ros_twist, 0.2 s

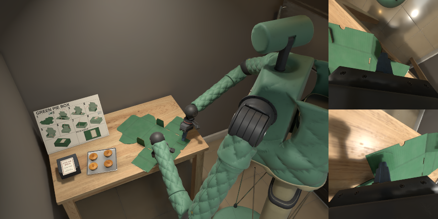R 552 -112 20, 3 42 -91, 7 91 42, 0. L 567 129 59, -1 -17 -99, 7 98 -17, 0. Base. Camera -87 1062 1466, 42 -62 -66, -85 -53 -3

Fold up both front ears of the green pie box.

right_twist: {linear: {x: 0.002, y: -0.003, z: 0.000}, angular: {x: 0.00, y: 0.00, z: 0.00}}
right_gripper: {position: 0.000}
left_twist: {linear: {x: -0.006, y: -0.139, z: -0.010}, angular: {x: -0.67, y: 0.03, z: 0.00}}
left_gripper: {position: 0.001}
cmd_vel: {linear: {x: 0.000, y: 0.000}, angular: {z: 0.00}}
